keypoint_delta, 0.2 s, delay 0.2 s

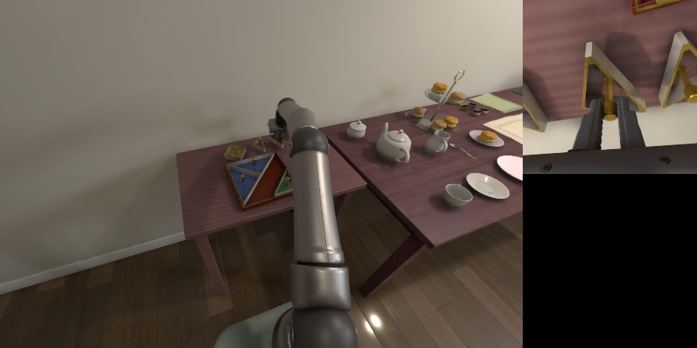R 81 604 882, -9 88 46, -98 0 -21, 15. Camera 669, 0 70 71, 100 0 0

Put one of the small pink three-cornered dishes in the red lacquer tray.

R500440464466500496496500496
